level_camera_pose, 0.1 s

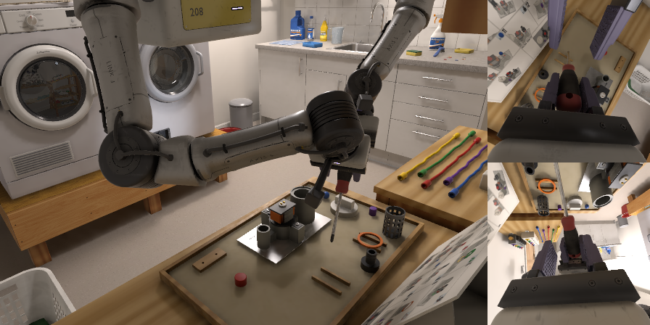R 178 312 607, 28 75 60, -90 -1 43, 46. L 204 332 669, -29 73 -63, -92 -3 39, 32. Base. Camera 570, -2 43 90, 100 4 0
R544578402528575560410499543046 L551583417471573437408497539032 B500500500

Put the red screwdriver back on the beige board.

R544578402528575560410500543046 L551583417469571436410500543000
